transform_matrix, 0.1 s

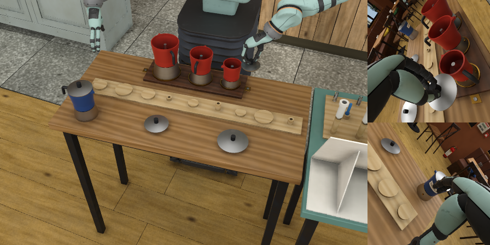R 456 -335 972, 0 0 -100, 97 25 0, 81, tips 13 -22 96, 18 101 97, 3 102 98. L 399 198 953, 1 1 -100, -42 91 0, 8, tips 12 -29 104, 18 -51 106, 3 -49 104. Base. Camera 1501 292 1788, -66 -20 -73, -28 96 -1
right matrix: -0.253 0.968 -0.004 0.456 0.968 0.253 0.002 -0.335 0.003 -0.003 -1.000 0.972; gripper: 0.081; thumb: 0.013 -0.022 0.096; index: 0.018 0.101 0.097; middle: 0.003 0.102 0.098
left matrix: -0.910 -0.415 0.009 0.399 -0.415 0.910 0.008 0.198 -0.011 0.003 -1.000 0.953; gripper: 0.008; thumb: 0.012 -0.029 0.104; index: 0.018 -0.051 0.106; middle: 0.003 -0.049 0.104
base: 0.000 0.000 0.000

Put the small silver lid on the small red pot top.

right matrix: -0.253 0.967 -0.004 0.456 0.967 0.253 0.003 -0.335 0.004 -0.003 -1.000 0.972; index: 0.018 0.101 0.096; middle: 0.004 0.102 0.098
left matrix: -0.963 -0.268 -0.001 0.386 -0.268 0.963 -0.002 0.154 0.001 -0.001 -1.000 0.965; gripper: 0.000; thumb: 0.013 -0.037 0.101; index: 0.018 -0.043 0.103
